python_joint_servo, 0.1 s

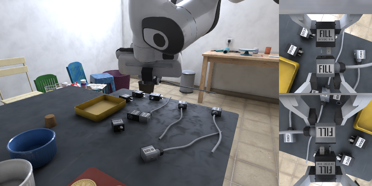R joints -10 48 44 88 -16 57 -87, 681 -36 104, -16 27 -95, 87 50 0, 30. L joints 9 26 20 119 24 15 -56, 636 41 104, 23 -39 -89, -87 -50 0, 27. Camera 276 493 269, 63 -70 -34, -74 -67 1
right.servo_j([-0.182, 0.842, 0.771, 1.534, -0.282, 0.993, -1.527])
right.gripper.move(0.030)
left.servo_j([0.165, 0.458, 0.353, 2.069, 0.411, 0.265, -0.970])
left.gripper.move(0.027)

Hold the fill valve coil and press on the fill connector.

right.servo_j([-0.181, 0.841, 0.771, 1.537, -0.281, 0.991, -1.525])
right.gripper.move(0.019)
left.servo_j([0.169, 0.461, 0.351, 2.065, 0.408, 0.265, -0.966])
left.gripper.move(0.016)
